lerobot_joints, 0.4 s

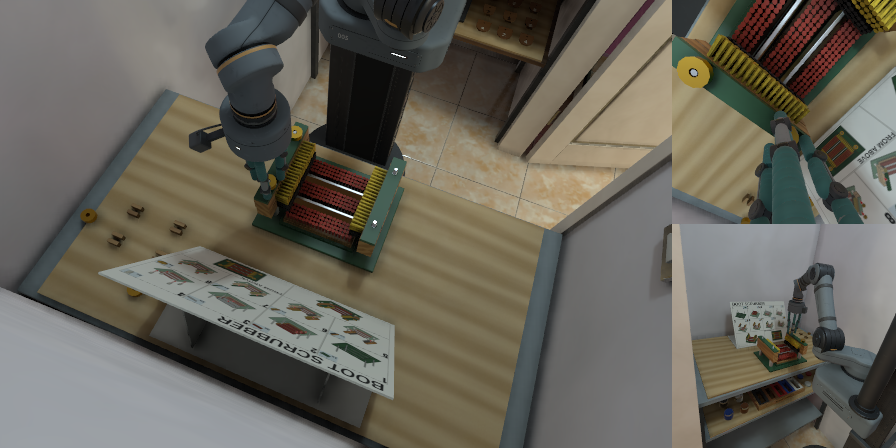R joints -41 59 30 89 -20 72 149, 553 -21 151, 0 0 -100, 12 99 0, 38. Torso joints 758. Base. Camera 887 208 838, -40 -11 -91, -37 93 5
{"j1.pos": -41.0, "j2.pos": 59.1, "j3.pos": 29.9, "j4.pos": 89.0, "j5.pos": -20.3, "j6.pos": 72.1, "j7.pos": 148.9, "grip.pos": 29, "t1.pos": 758.5, "forward.pos": 0.0, "left.pos": 0.0, "turn_left.pos": 0.0}

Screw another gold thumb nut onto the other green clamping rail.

{"j1.pos": -40.7, "j2.pos": 58.6, "j3.pos": 29.2, "j4.pos": 88.5, "j5.pos": -20.8, "j6.pos": 73.4, "j7.pos": 148.6, "grip.pos": 29, "t1.pos": 758.5, "forward.pos": 0.0, "left.pos": 0.0, "turn_left.pos": 0.0}
